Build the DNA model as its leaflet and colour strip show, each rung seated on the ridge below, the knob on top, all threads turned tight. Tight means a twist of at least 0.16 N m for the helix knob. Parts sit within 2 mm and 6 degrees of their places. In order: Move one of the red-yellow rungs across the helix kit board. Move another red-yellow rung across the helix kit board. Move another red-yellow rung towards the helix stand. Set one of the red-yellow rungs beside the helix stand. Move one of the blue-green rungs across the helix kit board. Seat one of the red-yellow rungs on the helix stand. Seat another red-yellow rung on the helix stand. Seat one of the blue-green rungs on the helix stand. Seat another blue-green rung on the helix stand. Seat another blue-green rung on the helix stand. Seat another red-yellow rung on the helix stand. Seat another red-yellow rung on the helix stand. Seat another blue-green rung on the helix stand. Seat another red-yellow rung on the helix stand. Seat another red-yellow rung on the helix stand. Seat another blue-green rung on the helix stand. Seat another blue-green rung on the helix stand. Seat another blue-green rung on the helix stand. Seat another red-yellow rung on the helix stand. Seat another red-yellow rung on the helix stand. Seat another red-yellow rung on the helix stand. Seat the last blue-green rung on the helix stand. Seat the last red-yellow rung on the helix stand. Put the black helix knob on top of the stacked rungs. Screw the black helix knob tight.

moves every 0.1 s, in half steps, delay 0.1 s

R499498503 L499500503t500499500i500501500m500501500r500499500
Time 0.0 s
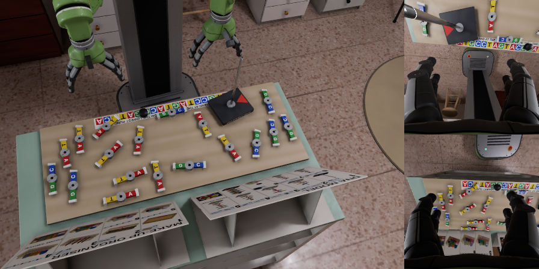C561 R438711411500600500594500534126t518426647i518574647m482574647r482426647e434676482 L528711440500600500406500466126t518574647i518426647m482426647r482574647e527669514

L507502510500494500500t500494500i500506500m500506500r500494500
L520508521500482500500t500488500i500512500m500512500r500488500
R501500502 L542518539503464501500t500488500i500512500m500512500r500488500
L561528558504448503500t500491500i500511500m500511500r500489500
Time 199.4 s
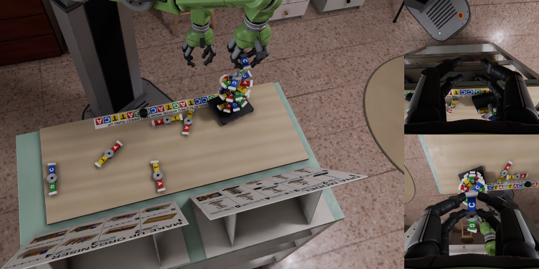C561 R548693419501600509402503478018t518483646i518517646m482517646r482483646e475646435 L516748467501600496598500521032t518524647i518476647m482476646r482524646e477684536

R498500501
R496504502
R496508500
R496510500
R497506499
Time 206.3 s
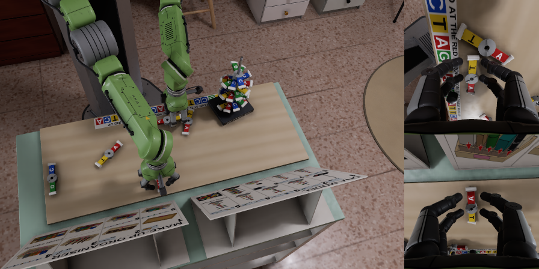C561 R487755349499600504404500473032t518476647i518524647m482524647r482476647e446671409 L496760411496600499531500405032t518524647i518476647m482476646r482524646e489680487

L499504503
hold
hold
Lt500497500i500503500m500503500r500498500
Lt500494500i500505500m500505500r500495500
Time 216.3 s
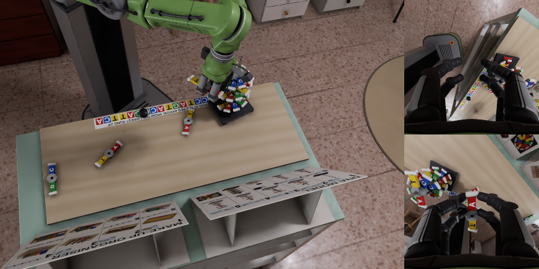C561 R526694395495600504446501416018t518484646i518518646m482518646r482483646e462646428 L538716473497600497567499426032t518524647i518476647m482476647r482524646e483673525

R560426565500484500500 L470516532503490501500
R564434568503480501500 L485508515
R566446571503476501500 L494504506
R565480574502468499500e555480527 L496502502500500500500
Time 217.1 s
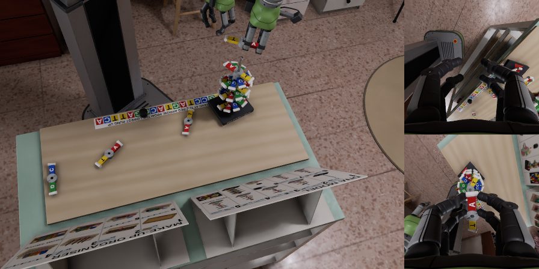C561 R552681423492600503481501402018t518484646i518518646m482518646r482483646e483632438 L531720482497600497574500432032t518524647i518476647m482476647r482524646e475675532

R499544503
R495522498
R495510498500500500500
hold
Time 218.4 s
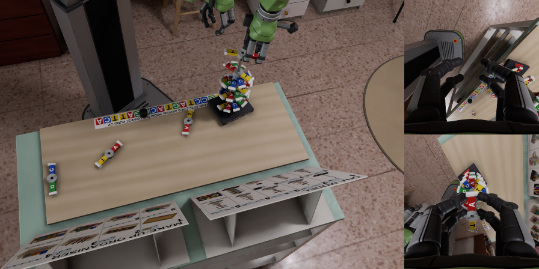C561 R553693425492600503490502400018t518484646i518518646m482518646r482483646e483639439 L530720481497600497574500432032t518524647i518476647m482476647r482524646e475675532

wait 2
R497502499499500498500
R497506499
R496510500
R496510500
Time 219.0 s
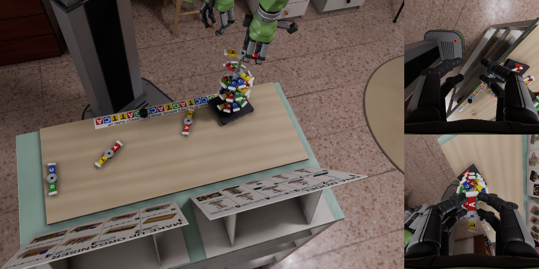C561 R553693425492600502490501400018t518484646i518518646m482518646r482483646e483640439 L530720481497600497574500432032t518524647i518476647m482476647r482524646e475675532

R496508500
hold
hold
hold
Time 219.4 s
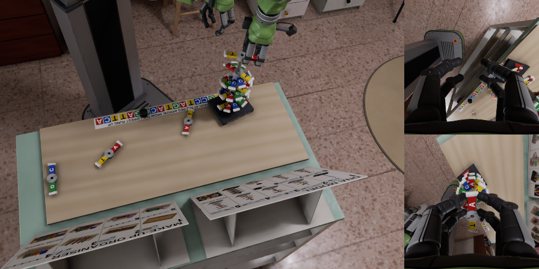C561 R553695425492600502490502400018t518484646i518518646m482518646r482483646e482641439 L530720481497600497574500432032t518524647i518476647m482476647r482524646e475675532

R498504501
R498510501
R498518501
R497526499499500498500
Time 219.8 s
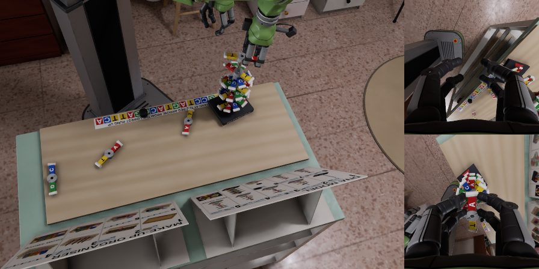C561 R553697425492600502490502400018t518484646i518518646m482518646r482483646e483642439 L530720481497600497574500432032t518524647i518476647m482476647r482524646e475675532

R494542501499500494500t500514494i501478490r501520492
R494550501500500491500
R493542499501500493500
R496528500t500511495i500483493m500483493r500515494
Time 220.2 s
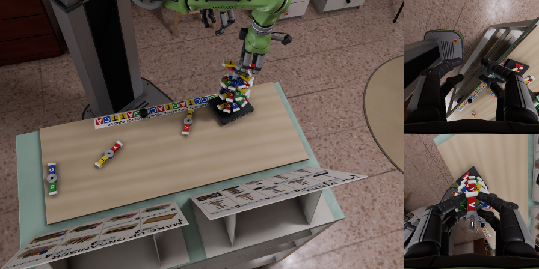C561 R553706425496600502490502400017t518484646i518517646m482518646r482483646e480648439 L530720481497600497574500432032t518524647i518476647m482476647r482524646e475675532

R496514500t500504498i500494498m500494498r500506498
Rt500499500i500501500m500501500r500499500
Rt500499500i500501500m500501500r500499500
Rt500498500i500502500m500502500r500499500
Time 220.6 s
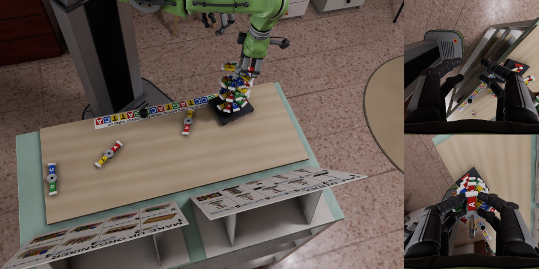C561 R553708425497600502490502400021t518482646i518519647m482520647r482481647e479651439 L530720481497600497574500432032t518524647i518476647m482476647r482524646e475675532

Rt500498500i500502500m500502500r500498500
Rt501495500i500505500m500505500r500494500
Rt501495500m500505500
Ri500503500m500503500r500496500
hold
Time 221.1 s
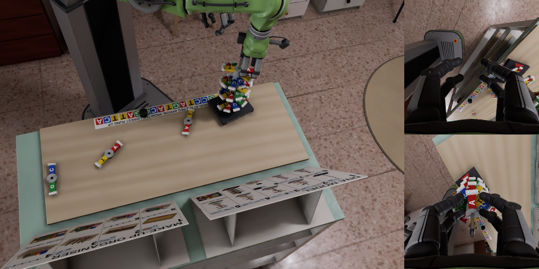C561 R553708425497600502490502400029t518478647i518523647m482524647r482477647e479651439 L530720481497600497574500432032t518524647i518476647m482476647r482524646e475675532

Rm500499500
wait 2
R506484499
R518468495499506498500
R520462478499528498500
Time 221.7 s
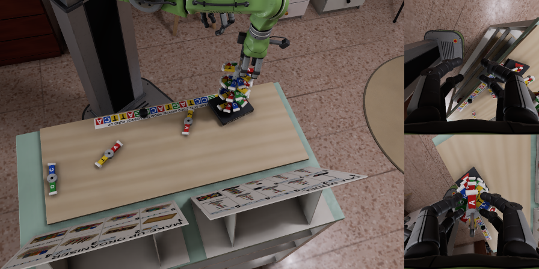C561 R553707425497600502490502401032t519476646i518524647m482524647r482476647e480650439 L530720481497600497574500432032t518524647i518476647m482476647r482524646e475675532

R518468461500552500500 L496500497500498500500
R514472449500568500500 L490506485500492500500
R507474446500574500500 L480516468500482500500
R500480445500576500500 L467530443500470500500
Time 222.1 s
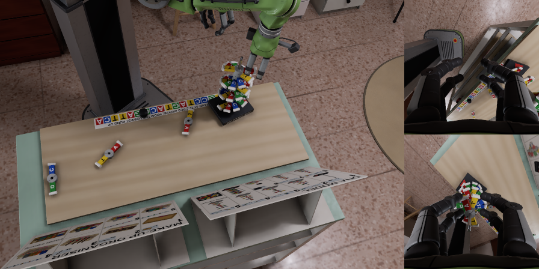C561 R558701418498600503459502409032t519476646i518524647m482524647r482476647e485644435 L529720480497600497575500434032t518524647i518476647m482476647r482524646e475676532

R492484447500576500500 L458540423500460500500
R479492448500576500500e499498485 L456546410500458500500e531528474
R468496449500576500500e479518477 L457546407498462501500e519510481
R453504451500576500500 L459548404498466501500
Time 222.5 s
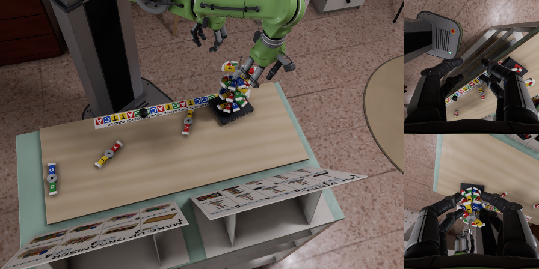C561 R557697407499600504417501444032t519476646i518524647m482524647r482476647e485643429 L523728465498600497590500455032t518524647i518476647m482476647r482524646e481682529

R438512452500574500500 L463548402497470499500
R422520453498574501500 L467548402497476499500
R410526456499574503500 L470550403497480499500
R398532460501570502500 L472550402498484501500
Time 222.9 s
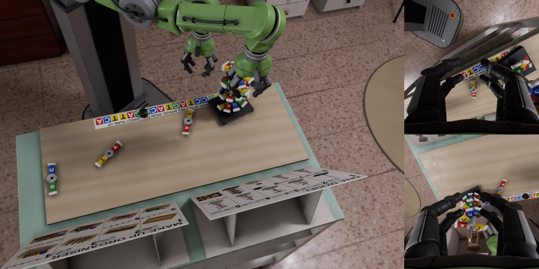C561 R546700396502600503400502496032t519476646i518524647m482524647r482476647e476653425 L515739445499600497597500476032t518524647i518476647m482476647r482524646e487685518

R392536465501564502500 L476550401497490499500
R392540468501560502500 L482546408496494500500
R393540470501558502500 L487540418
R391540470501558502500e461526503 L491530441e509500445
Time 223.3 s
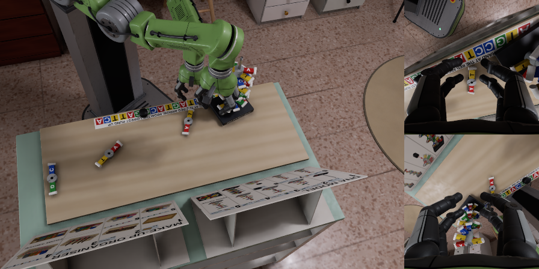C561 R525707388504600503410502544032t519476646i518524647m482524647r482476647e459666426 L511750424499600497599500484032t518524647i518476647m482476647r482524646e490686500

R391540470501556502500 L494518464
R392540472501556502500 L499508485
R392540472499558503500
R393540471499558503500 L499500503
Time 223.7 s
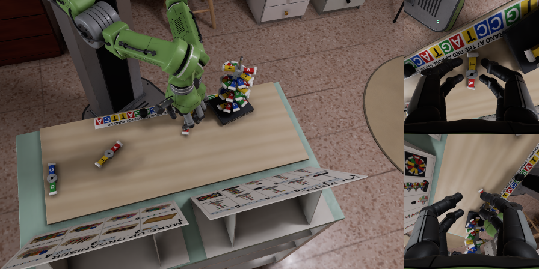C561 R502716380505600502436501577032t519476646i518524647m482524647r482476647e443675429 L509754414499600496599500484032t518524647i518476647m482476647r482524646e492685492

R393540470501556502500 L501500502500500500500
R394540469501556502500
R394540469501558502500
R393540470499558503500
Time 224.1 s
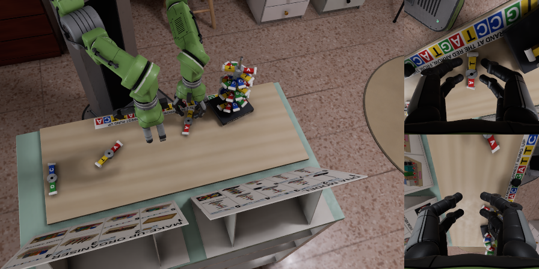C561 R480724374505600501473501596032t519476646i518524647m482524647r482476647e431682432 L509754414499600496599500484032t518524647i518476647m482476647r482524646e492685492

R393540471499558503500
R394538473498558501500
R394540476500560500500
R393540478501560502500
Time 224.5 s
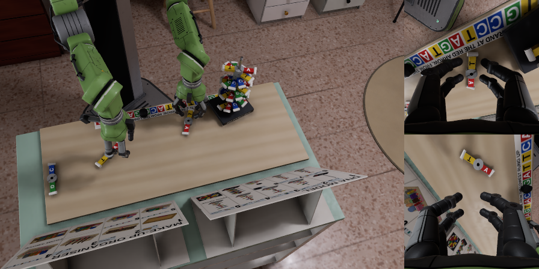C561 R460732367505600499510500599032t519476646i518524647m482524647r482476647e423687436 L509755414499600496599500484032t518524647i518476647m482476647r482524646e492685492

R391540479499562503500
R392540481499564503500
R392540486498564501500
R391540488498564501500
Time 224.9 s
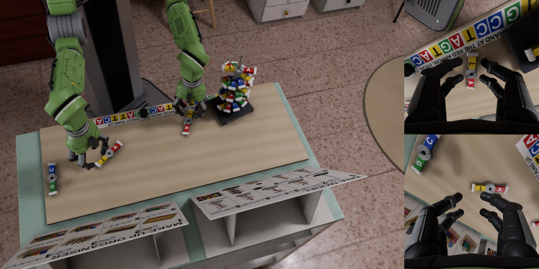C561 R437740362504600498553500585032t519476646i518524647m482524647r482476647e418690438 L509755414499600496599500484032t518524647i518476647m482476647r482524646e492685492

R392540490499566503500
R398540492499564503500
R406536494498558501500
R430526497498544501500
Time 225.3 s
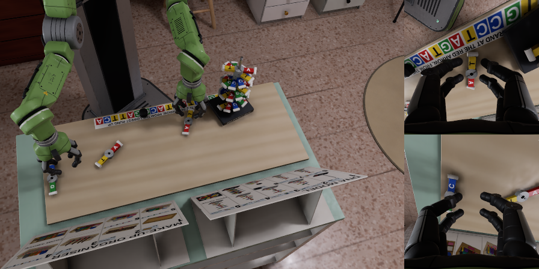C561 R412750359503600497589499546032t519476646i518524647m482524647r482476647e415692438 L509755414499600496599500484032t518524647i518476647m482476647r482524646e492685492

R456514499499528503500
R480506502499514503500
R492502502
hold
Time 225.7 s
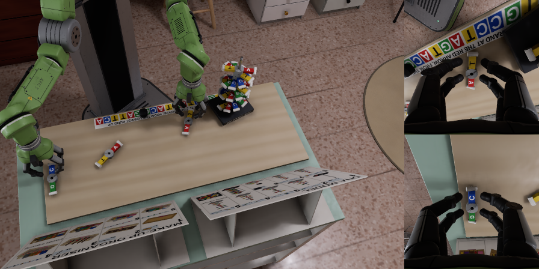C561 R401755358501600496597500524032t519476646i518524647m482524647r482476647e413693437 L509755414499600496599500484032t518524647i518476647m482476647r482524646e492685492

R499498503500500500500
hold
hold
hold
R501498502
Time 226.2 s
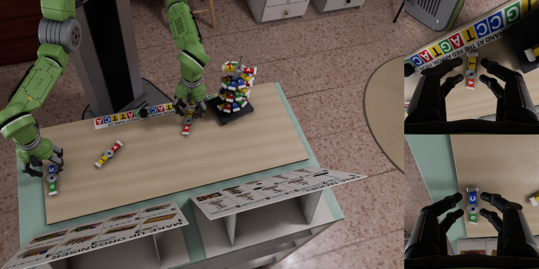C561 R401755358501600496597500524032t519476646i518524647m482524647r482476647e413693437 L509755414499600496599500484032t518524647i518476647m482476647r482524646e492685492

R504498503 L500498504
R505498504 L503498505
L503500505
hold
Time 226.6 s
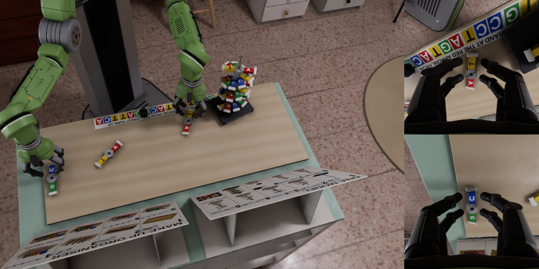C561 R402755358501600496597500524032t519476646i518524647m482524647r482476647e413693437 L510754414499600496599500484032t518524647i518476647m482476647r482524646e492685492

hold
hold
L499506503
L499514503
L501522502
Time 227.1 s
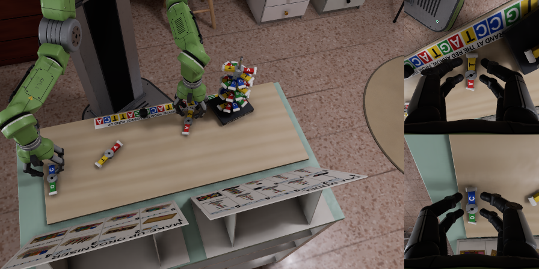C561 R402755358501600496597500524032t519476646i518524647m482524647r482476647e413693437 L510756415499600496599500484032t518524647i518476647m482476647r482524646e492685492

L501526502
L501520502
L500514504
L499506503
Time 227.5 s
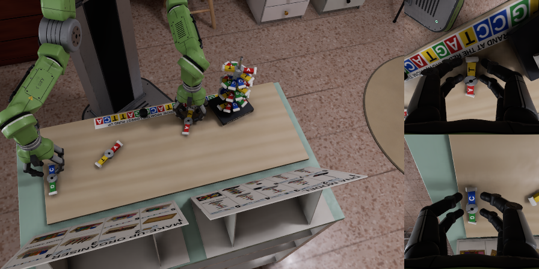C561 R402755358501600496597500524032t519476646i518524647m482524647r482476647e413693437 L510761415499600496599500484032t518524647i518476647m482476647r482524646e492686491

L499502503
hold
Lt500497500i500503500m500503500r500498500
R501498502 Lt500495500i500505500m500505500r500495500
hold
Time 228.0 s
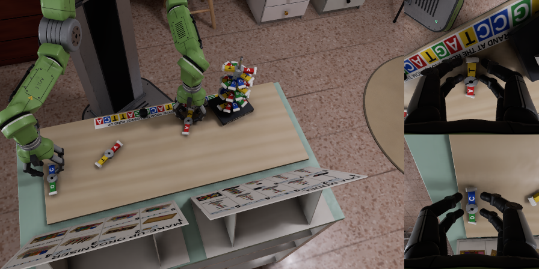C561 R402755358501600496597500524032t519476646i518524647m482524647r482476647e413693437 L510761415499600496599500484032t518524647i518476647m482476647r482524646e492686491

Lt500495500i500505500m500505500r500495500
Lt500495500i500505500m500505500r500495500
Lt500495500i500505500m500505500r500495500
Lt500497499i500504499m500504499r500497499
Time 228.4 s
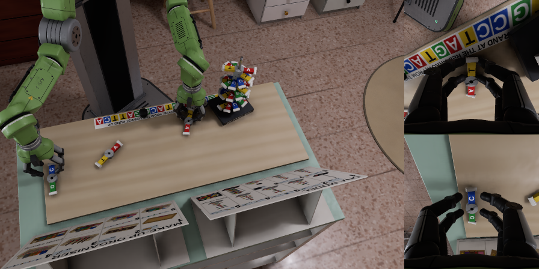C561 R402755358501600496597500524032t519476646i518524647m482524647r482476647e413693437 L510761415499600496599500484022t518518647i518480647m482481647r482519647e492686491

Lt500492496i500512495m500512495r500489495
Lt500487494i500520491m500520491r500481491
Lt500485493i500522490m500522490r500479490
Lt500488495i500518493m500517492r500483493
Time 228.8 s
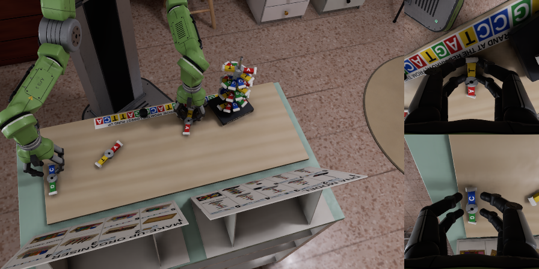C561 R402755358501600496597500524032t519476646i518524647m482524647r482476647e413693437 L510761415499600496599500484019t518517646i518482646m482483646r482517646e492686491

Lt500490497i500514495m500514495r500487496
hold
hold
L499480503t501489495i500516493m500517493r500484494
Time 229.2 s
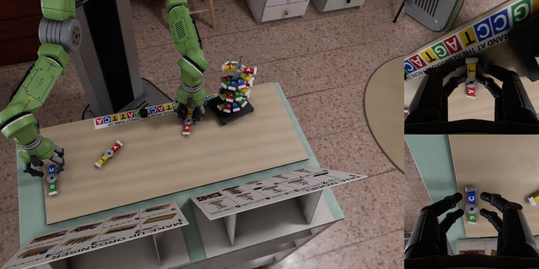C561 R402755358501600496597500524032t519476646i518524647m482524647r482476647e413693437 L510761415499600496599500484018t518517646i518482646m482483646r482517646e492686491

L497460504500496500500t501490496i500514495m500514494r500487495
L483440507498472501500i500515495m500515494r500486495
L471428513498448501500t500488496i500517494m500518493r500483494
L472418511499434503500t500487495i500520492m500520492r500481493
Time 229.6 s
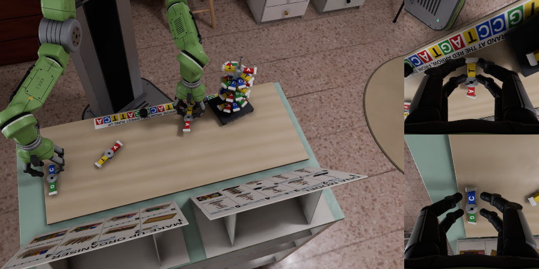C561 R402755358501600496597500524032t519476646i518524647m482524647r482476647e413693437 L508754415500600495600500492018t519517646i518482646m482483646r482517646e491686493

L483410502501428502500t500486494i500521491m500521491r500480492
L505400493501426502500
L519394485499428503500r500481492
L532392478499434503500
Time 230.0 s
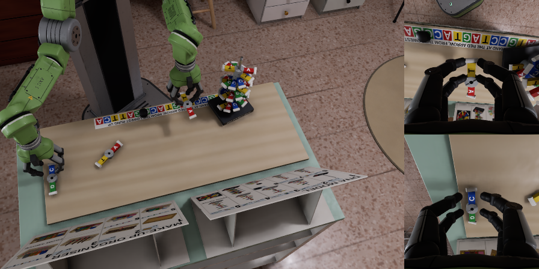C561 R402755358501600496597500524032t519476646i518524647m482524647r482476647e413693437 L505735416501600494591501541018t518516646i518482646m482483646r482517646e490684494

L541392475500438500500
L548394476500442500500
L551396477500442500500
Re500498500 L556402486500438500500e527434458
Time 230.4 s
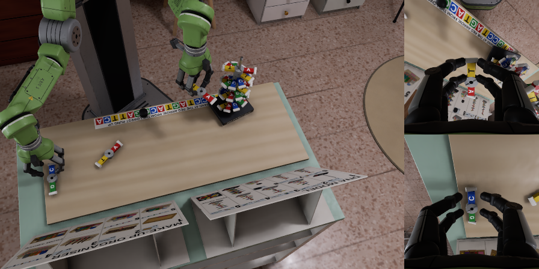C561 R402755358501600496597500524032t519476646i518524647m482524647r482476647e413693437 L513713411503600494564503577018t518516646i518482646m482483646r482517646e494675485

Re500500500 L558408494498432501500e528426471
Re499502498 L559422509497428499500e525432487
Re499504498 L559438520499426498500e521442498
Re499504498 L557458533499426498500e517454511
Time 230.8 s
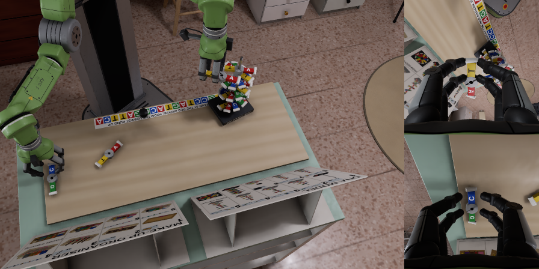C561 R402755358501600496597500524032t519476646i518524647m482524647r482476647e413693437 L525695409505600495521504598018t518516646i518482646m482483646r482517646e499661480

Re499504498 L552472542499428498500e515466519
Re499504498 L546490552499432498500e511480528
L540502553499438498500e509490529
L525516539500458500500e505502522
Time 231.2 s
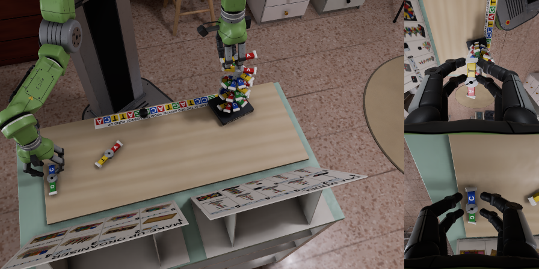C561 R402755358501600496597500524032t519476646i518524647m482524647r482476647e413694437 L537688417508600498469505595018t518516646i518482646m482483646r482517646e502654484

L513520520500480500500e503508510
L505518509502494499500t500489495i500518493m500518493r500484494e502506504
L502508504t500491497i500514495m500514495r500487496e499498503
Re500498500 Le498494501
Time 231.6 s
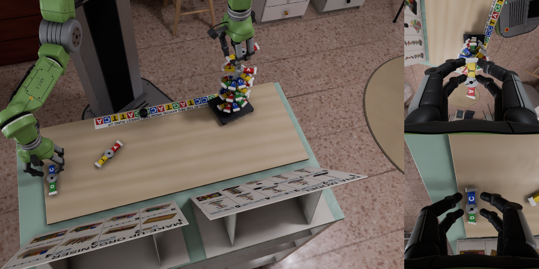C561 R402755358501600496597500524032t519476646i518524647m482524647r482476647e413693437 L540692422508600499450505587018t518516646i518482646m482483646r482517646e503655487

Lm500515494
Lt500490496r500487495
hold
L499500503
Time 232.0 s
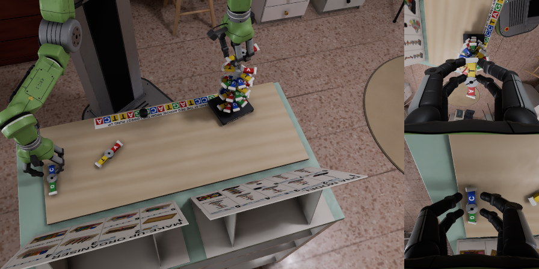C561 R402755358501600496597500524032t519476646i518524647m482524647r482476647e413693437 L540692422509600500450504587018t518517646i518482646m482483646r482517646e502654488

L499504503499500498500
L499506503
L498510505499500498500
L498512505
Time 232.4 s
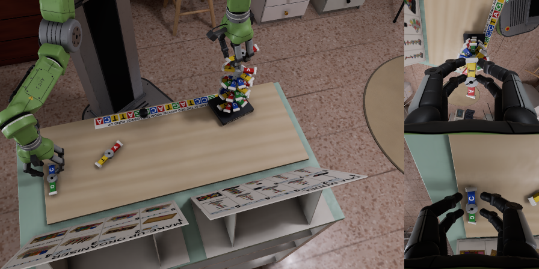C561 R402755358501600496597500524032t519476646i518524647m482524647r482476647e413693437 L540693422509600500450505587018t518517646i518482646m482483646r482517646e502655488

hold
hold
hold
hold
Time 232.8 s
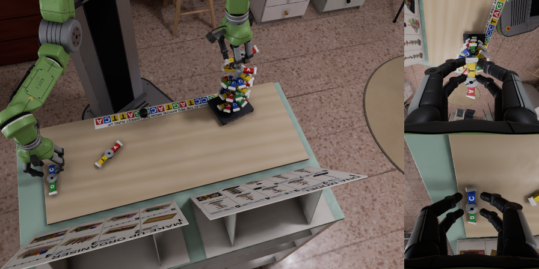C561 R402755358501600496597500524032t519476646i518524647m482524647r482476647e413693437 L540695422510600499451505587018t518517646i518482646m482483646r482517646e502656488

hold
L500500504
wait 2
R499506503 L500508504
R499514503 L499516503
R500522504 L500530504499500503500t500489496i500515494m500516494r500487495
R501524502 L502536504497500504500t500488495i500518493m500519492r500485494
